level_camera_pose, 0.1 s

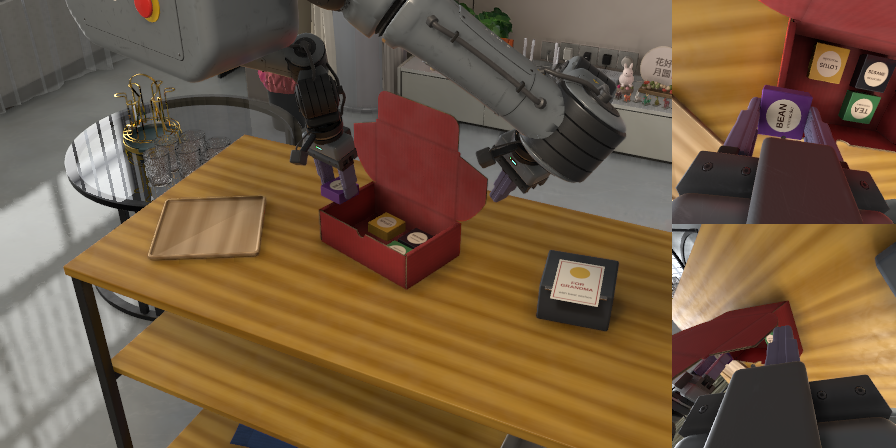R 256 757 1250, -24 88 40, 52 47 -72, 0. L -29 818 1401, 15 98 14, 69 0 -72, 53. Base. Camera 933, -2 54 84, 100 4 0
R564689562476588540552547428000 L493704600515598514569500428053 B500500500

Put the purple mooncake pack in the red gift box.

R564689562475588540552547428000 L501705591515598514569500428050
